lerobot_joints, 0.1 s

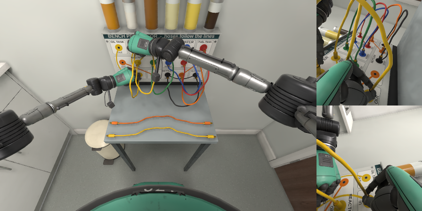R joints 70 21 -75 79 56 -17 -30, 638 101 249, 72 25 -64, 5 91 41, 0, tips 15 38 124, 16 55 126, 6 43 72, -10 40 64, -21 39 58. L joints 53 35 -71 57 -9 35 32, 638 110 88, 66 -40 -63, -4 82 -57, 0, tips 15 -38 124, 16 -56 126, 6 -43 72, -10 -40 64, -22 -39 58. Torso joints 311. Base. Head 0 50. Camera 102 0 578, 59 0 -80, 0 -100 0
{"right_j1.pos": 69.8, "right_j2.pos": 21.0, "right_j3.pos": -75.1, "right_j4.pos": 78.7, "right_j5.pos": 55.5, "right_j6.pos": -16.9, "right_j7.pos": -29.5, "right_grip.pos": 0, "right_thumb_x.pos": 15.5, "right_thumb_y.pos": 38.1, "right_thumb_z.pos": 124.3, "right_index_x.pos": 16.0, "right_index_y.pos": 55.4, "right_index_z.pos": 125.9, "right_middle_x.pos": 6.3, "right_middle_y.pos": 43.2, "right_middle_z.pos": 71.8, "right_ring_x.pos": -10.1, "right_ring_y.pos": 40.2, "right_ring_z.pos": 64.4, "right_little_x.pos": -21.1, "right_little_y.pos": 39.0, "right_little_z.pos": 58.1, "left_j1.pos": 53.0, "left_j2.pos": 35.0, "left_j3.pos": -71.0, "left_j4.pos": 57.4, "left_j5.pos": -8.9, "left_j6.pos": 35.2, "left_j7.pos": 32.1, "left_grip.pos": 0, "left_thumb_x.pos": 15.4, "left_thumb_y.pos": -38.2, "left_thumb_z.pos": 124.3, "left_index_x.pos": 16.1, "left_index_y.pos": -55.7, "left_index_z.pos": 125.7, "left_middle_x.pos": 6.2, "left_middle_y.pos": -43.3, "left_middle_z.pos": 72.4, "left_ring_x.pos": -9.7, "left_ring_y.pos": -40.1, "left_ring_z.pos": 63.8, "left_little_x.pos": -21.6, "left_little_y.pos": -39.4, "left_little_z.pos": 57.5, "t1.pos": 311.0, "forward.pos": 0.0, "left.pos": 0.0, "turn_left.pos": 0.0, "pan.pos": 0.1, "tilt.pos": 50.0}

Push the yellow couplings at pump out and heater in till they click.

{"right_j1.pos": 70.2, "right_j2.pos": 20.8, "right_j3.pos": -75.6, "right_j4.pos": 77.9, "right_j5.pos": 56.5, "right_j6.pos": -16.5, "right_j7.pos": -30.1, "right_grip.pos": 0, "right_thumb_x.pos": 19.1, "right_thumb_y.pos": 71.1, "right_thumb_z.pos": 107.7, "right_index_x.pos": 22.9, "right_index_y.pos": 21.2, "right_index_z.pos": 107.1, "right_middle_x.pos": 6.2, "right_middle_y.pos": 43.2, "right_middle_z.pos": 68.9, "right_ring_x.pos": -10.1, "right_ring_y.pos": 40.2, "right_ring_z.pos": 61.5, "right_little_x.pos": -20.1, "right_little_y.pos": 39.5, "right_little_z.pos": 55.2, "left_j1.pos": 53.9, "left_j2.pos": 33.6, "left_j3.pos": -71.3, "left_j4.pos": 54.8, "left_j5.pos": -9.1, "left_j6.pos": 36.2, "left_j7.pos": 32.5, "left_grip.pos": 0, "left_thumb_x.pos": 19.7, "left_thumb_y.pos": -71.8, "left_thumb_z.pos": 107.4, "left_index_x.pos": 23.1, "left_index_y.pos": -23.1, "left_index_z.pos": 107.9, "left_middle_x.pos": 6.2, "left_middle_y.pos": -43.3, "left_middle_z.pos": 69.5, "left_ring_x.pos": -9.7, "left_ring_y.pos": -40.1, "left_ring_z.pos": 60.9, "left_little_x.pos": -21.0, "left_little_y.pos": -39.3, "left_little_z.pos": 56.0, "t1.pos": 311.1, "forward.pos": 0.0, "left.pos": 0.0, "turn_left.pos": 0.0, "pan.pos": 0.1, "tilt.pos": 50.0}
